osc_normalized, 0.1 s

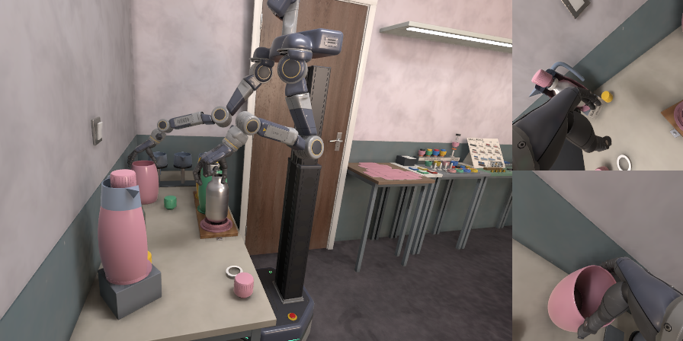R 667 -272 202, 0 0 -100, 100 1 0, 96, tips 15 -21 119, 21 112 122, 4 111 124, -13 110 120, -28 106 101. L 379 305 313, 0 0 -100, -100 -1 0, 64, tips 15 -7 124, 24 -86 125, 7 -86 125, -10 -40 66, -21 -39 60. Base. Camera 492 1215 635, -27 -92 -29, -96 26 8

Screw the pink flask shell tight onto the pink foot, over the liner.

[0.000, 0.000, 0.000, 0.000, 0.000, 0.000, -1.00, 0.000, 0.034, 0.006, 0.001, -0.027, 0.002, 0.000, -0.008, 0.000, 0.000, 0.000, 0.000, 0.000, 0.000, 0.000, 0.000, 0.000, 0.000, 0.000, 0.000, 0.000, -0.34, 0.000, 0.000, 0.000, 0.000, 0.000, 0.000, 0.000, 0.000, 0.000, 0.000, 0.000, 0.000, 0.000, 0.000, 0.000, 0.000, 0.000, 0.000]
